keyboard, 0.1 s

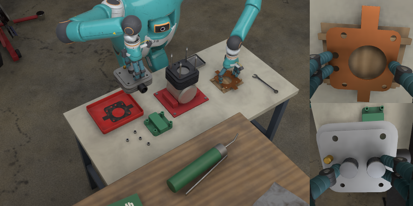R -94 1001 1058, -3 100 5, 55 5 -84, 56, tips 0 -38 145, 12 36 147, -12 35 147. L 384 1342 1366, 2 100 0, -83 1 -55, 85, tips 0 51 145, 12 -51 147, -12 -52 146. Base. Camera 1374, 0 75 66, 100 1 0

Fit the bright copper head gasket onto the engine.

R> x15 L> x15
